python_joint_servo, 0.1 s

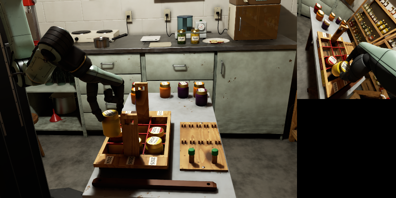R joints 26 7 113 39 -107 -75, 506 -74 173, 12 -5 -99, 46 89 1, 27, tips 20 24 149, 19 87 150, 8 54 76, -13 52 67. Torso joints 749. Base. Camera 952 -715 531, -40 83 -38, 91 42 -5
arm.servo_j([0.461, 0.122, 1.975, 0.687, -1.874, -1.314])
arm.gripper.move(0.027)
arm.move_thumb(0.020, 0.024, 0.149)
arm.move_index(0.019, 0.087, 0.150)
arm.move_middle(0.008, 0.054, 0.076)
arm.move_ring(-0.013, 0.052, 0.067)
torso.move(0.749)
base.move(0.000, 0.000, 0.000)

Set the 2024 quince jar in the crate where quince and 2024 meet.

arm.servo_j([0.469, 0.119, 1.902, 0.672, -1.829, -1.383])
arm.gripper.move(0.012)
arm.move_thumb(0.021, 0.039, 0.146)
arm.move_index(0.021, 0.072, 0.147)
arm.move_ring(-0.013, 0.052, 0.068)
